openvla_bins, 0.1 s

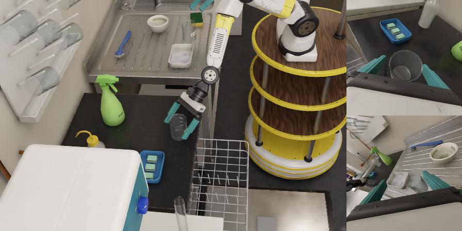R 119 -542 1942, -68 74 -2, -36 -31 88, 110. L 12 52 1602, -52 82 22, -60 -54 60, 110. Camera 2091, -9 -69 -72

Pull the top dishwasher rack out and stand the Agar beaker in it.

128 128 128 128 128 128 255 128 128 128 128 128 128 162
